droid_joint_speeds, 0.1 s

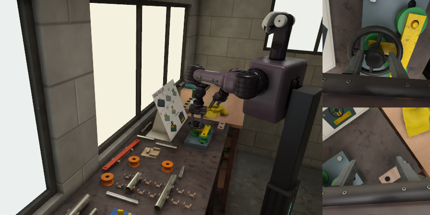R joints 46 61 -54 112 -70 -40 -52, 519 -265 183, 47 -3 -88, -8 -100 -1, 76. L joints 87 -2 -113 67 -68 6 -81, 498 -41 117, 0 0 -100, -88 -47 0, 48. Torso joints 931. Base. Camera -395 1213 822, 65 -66 -37, -70 -71 4

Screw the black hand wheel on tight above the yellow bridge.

[0.00, 0.00, 0.00, 0.00, 0.00, 0.00, 0.00, 0.31, -0.24, 0.08, 0.41, -0.07, -0.27, -0.36, 1.87, 0.57, 0.001, 0.000, 0.000, 0.00]
